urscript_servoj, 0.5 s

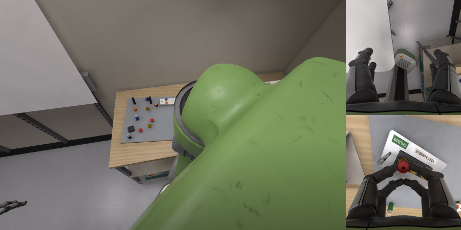R joints 83 -14 61 61 127 139 -4, 130 -603 91, 0 0 -100, 68 74 0, 19, tips 18 -17 146, 18 18 146, -18 6 142, -18 -6 142. L joints 16 -2 73 48 107 163 -148, 515 322 202, 0 0 -100, 52 -85 0, 126, tips 18 74 147, 18 -74 147, -18 -74 147, -18 74 147. Torso joints 806. Base. Head -56 55. Camera 72 -61 782, 32 -47 -82, -83 -56 0
servoj([1.4517, -0.2421, 1.0662, 1.0633, 2.2163, 2.4246, -0.0654]) # right
rq_move(216) # right
set_thumb([0.018, -0.017, 0.146]) # right
set_index([0.018, 0.018, 0.146]) # right
set_middle([-0.018, 0.006, 0.142]) # right
set_ring([-0.018, -0.006, 0.142]) # right
servoj([0.2825, -0.0384, 1.2658, 0.8328, 1.8660, 2.8429, -2.5847]) # left
rq_move(0) # left
set_thumb([0.018, 0.074, 0.147]) # left
set_index([0.018, -0.074, 0.147]) # left
set_middle([-0.018, -0.074, 0.147]) # left
set_ring([-0.018, 0.074, 0.147]) # left
set_torso([0.806])
set_base([0.000, 0.000, 0.0000])
set_head([-0.9783, 0.9606])

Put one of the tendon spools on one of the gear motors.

servoj([1.4506, -0.2276, 1.0057, 1.0790, 2.2584, 2.3646, -0.0218]) # right
rq_move(246) # right
set_thumb([0.018, 0.000, 0.139]) # right
set_index([0.018, -0.006, 0.136]) # right
set_middle([-0.018, -0.005, 0.136]) # right
set_ring([-0.018, 0.005, 0.137]) # right
